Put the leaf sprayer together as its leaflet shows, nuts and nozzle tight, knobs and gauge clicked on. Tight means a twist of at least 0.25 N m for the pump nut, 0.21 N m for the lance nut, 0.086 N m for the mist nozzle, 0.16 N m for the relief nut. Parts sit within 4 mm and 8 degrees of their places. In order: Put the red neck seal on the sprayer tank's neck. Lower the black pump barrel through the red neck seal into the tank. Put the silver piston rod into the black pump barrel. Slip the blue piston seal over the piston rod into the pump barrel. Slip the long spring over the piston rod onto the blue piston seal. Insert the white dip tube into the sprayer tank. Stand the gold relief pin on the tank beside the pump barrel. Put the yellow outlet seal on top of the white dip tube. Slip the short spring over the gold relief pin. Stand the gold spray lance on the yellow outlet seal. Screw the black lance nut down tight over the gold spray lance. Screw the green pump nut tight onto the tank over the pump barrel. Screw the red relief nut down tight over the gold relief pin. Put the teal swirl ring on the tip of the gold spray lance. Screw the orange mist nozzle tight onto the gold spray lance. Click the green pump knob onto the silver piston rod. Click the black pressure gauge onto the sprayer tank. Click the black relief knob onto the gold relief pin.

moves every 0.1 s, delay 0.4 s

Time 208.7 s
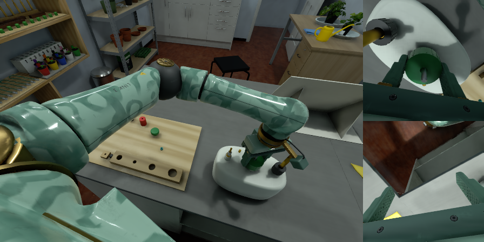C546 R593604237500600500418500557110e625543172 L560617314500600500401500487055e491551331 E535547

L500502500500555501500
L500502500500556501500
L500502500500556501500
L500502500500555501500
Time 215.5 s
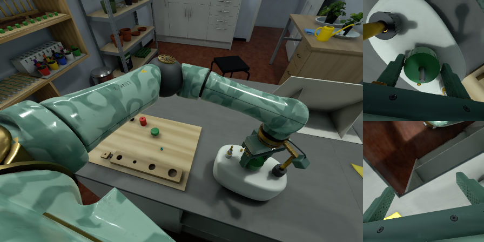C546 R593604237499600500418500557110e625543171 L560617313500600500403500474065e492549331 E535547

L500499500500500500490
L500500500500502500490
L500501500500509500490
L500503500500518500500
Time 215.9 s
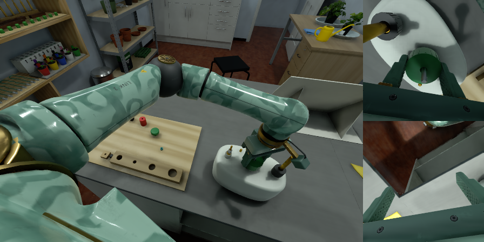C546 R593604237499600500418500557110e625543171 L560617313500600500403500474054e492549331 E535547

L500503500500533500500e497513499
L500503500500547500500
L500503500499554500500
L500502500499555500500
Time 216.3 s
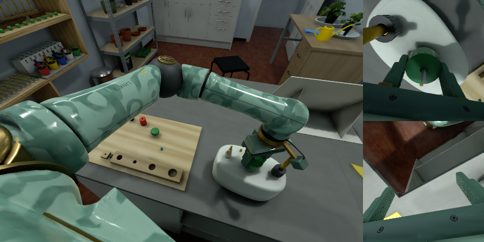C546 R593604237500600500418500557110e625543172 L560617314500600500401500488054e492550331 E535547

L500502500500555500500
L500502500500555500500
L500502499500555501500
L500502499500556501500
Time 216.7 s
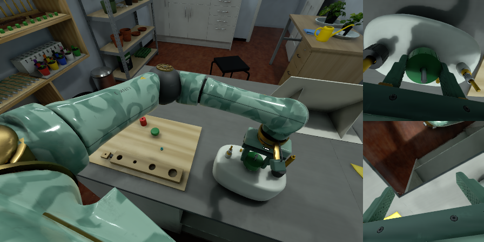C546 R593604237500600500418500557110e625543172 L560617314500600500426500567054e491555331 E535547

L500502499500556501500
L500501499500555501500e499514495
L500501499500556501500
L500501499500556500500
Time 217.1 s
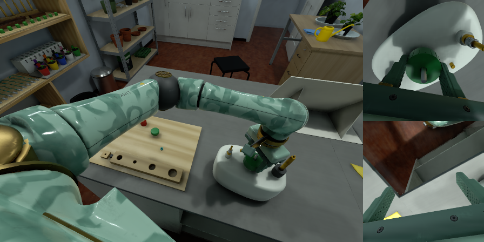C546 R593604237500600500418500557110e625543171 L560617314500600500489500599054e490559330 E535547

L500501499500555500500
L500501499500555501500
L500500499500555501500
L500500499500555501500
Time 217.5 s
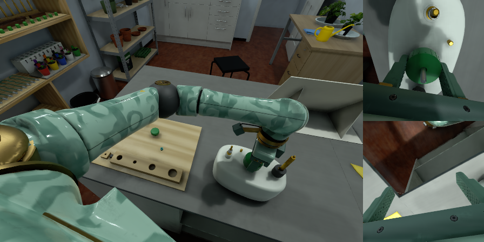C546 R593604237500600500418500557110e625543171 L560617314500600500566499575054e489564328 E535547

L500500499500555501500e501511494
L500500499500555501500
L500500500501555501500
L500500500501555501500
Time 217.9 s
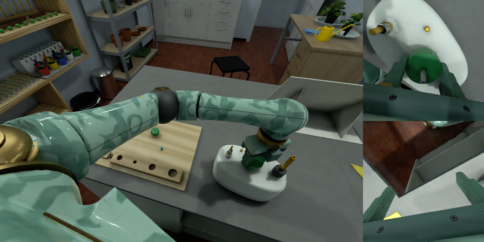C546 R593604237499600500418500557110e625543171 L560618314501600500600499502054e489568327 E535547

L500499500501555501500
L499499500501554501500e502509494
L499499500501554501500
L500499500501555500500
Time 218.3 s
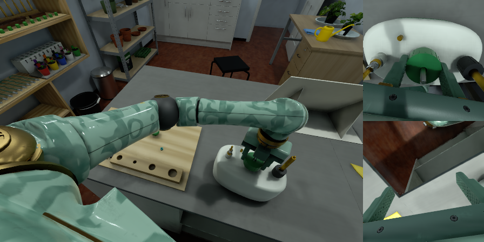C546 R593604237499600500418500557110e625543171 L560618313501600499569499427054e489572324 E535547

L500499500501554500500
L500499500501551500500
L500499500501532500500
L499499500501512500500
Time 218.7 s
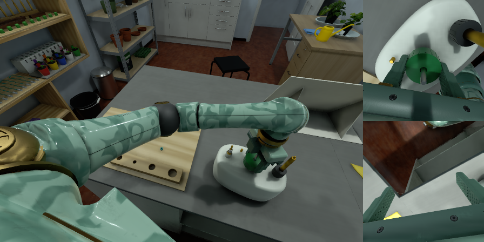C546 R593604237499600500418500557110e625543171 L560618313500600499493499400054e490576322 E535547

hold
hold
hold
hold
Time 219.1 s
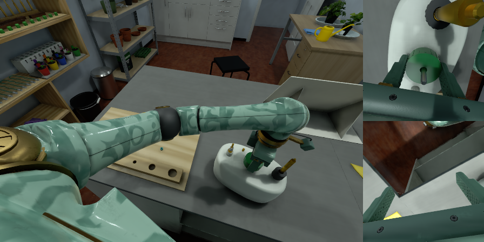C546 R593604237499600500418500557110e625543171 L560618313500600499447499415054e490577321 E535547

L500499500501500499511
hold
hold
hold
L500499500500495500500
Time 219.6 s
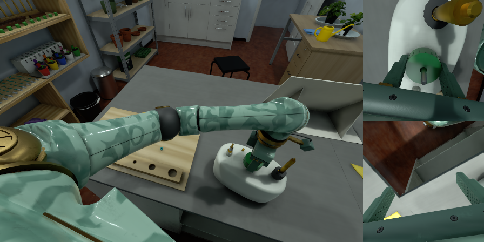C546 R593604237499600500418500557110e625543171 L560618313500600499446500416065e490577321 E535547

L499497500500487500500
L499497500500474500500e501496502
L500498499500459500500
L500500499500449500500
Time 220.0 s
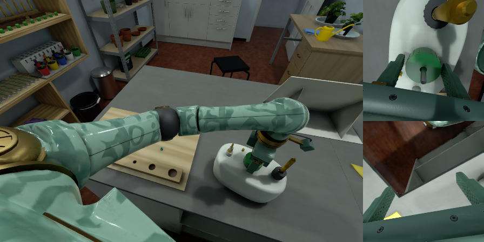C546 R593604237499600500418500557110e625543171 L560618313500600500449500414065e490577321 E535547

L499500500500446500500
L499499500500445500500
L499499500500445499500e499494504
L499500500500446499500
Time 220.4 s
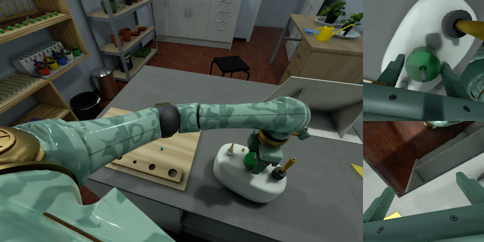C546 R593604237500600500418500557110e625543172 L560617313500600500503500400065e490575323 E535547

L500500499499446499500
L500499499500446500500
L499499500500446500500
L499499500500445500500
